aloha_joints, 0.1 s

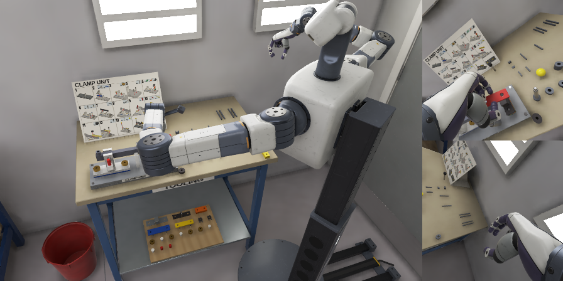R joints 74 93 -56 121 88 -70 20, 449 -401 386, 0 -1 -100, 99 17 0, 36, tips 15 21 124, 24 72 125, 6 72 125, -10 40 66, -22 39 59. L joints 79 57 -94 97 78 -42 15, 588 234 175, -7 -6 -100, -87 49 3, 10, tips 18 -29 107, 18 -64 108, 7 -44 64, -10 -42 57, -22 -41 52. Torso joints 834. Base. Camera -261 879 1015, 51 -58 -63, -74 -67 2
[1.371, 0.990, -1.636, 1.685, 1.359, -0.737, 0.266, 0.10, 0.018, -0.029, 0.107, 0.018, -0.064, 0.108, 0.007, -0.044, 0.064, -0.010, -0.042, 0.057, -0.022, -0.041, 0.052, 1.294, 1.631, -0.985, 2.112, 1.528, -1.216, 0.346, 0.37, 0.015, 0.021, 0.124, 0.024, 0.072, 0.125, 0.006, 0.072, 0.125, -0.010, 0.040, 0.066, -0.022, 0.039, 0.059, 0.834, 0.000, 0.000, 0.000]

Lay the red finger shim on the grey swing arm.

[1.367, 0.972, -1.589, 1.500, 1.569, -0.764, -0.015, 0.00, 0.017, -0.031, 0.105, 0.019, -0.059, 0.106, 0.007, -0.045, 0.064, -0.011, -0.042, 0.057, -0.021, -0.041, 0.052, 1.294, 1.630, -0.985, 2.112, 1.528, -1.217, 0.346, 0.37, 0.015, 0.021, 0.124, 0.024, 0.072, 0.125, 0.007, 0.072, 0.125, -0.010, 0.040, 0.066, -0.021, 0.039, 0.059, 0.834, 0.000, 0.000, 0.000]
